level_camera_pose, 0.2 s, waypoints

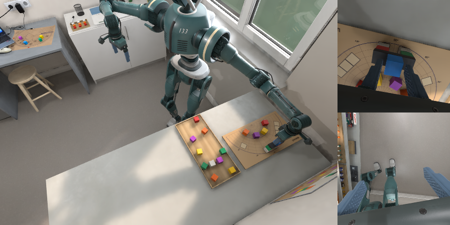R -307 695 880, 0 100 0, -72 0 70, 110. L 591 934 413, 0 100 0, -90 0 -43, 42. Base. Camera 1050, -3 83 55, 100 3 0
R423674470500600500428500570110 L648734353500600500410500457042 B500500500

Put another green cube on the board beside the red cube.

L645726353500600500410500457042
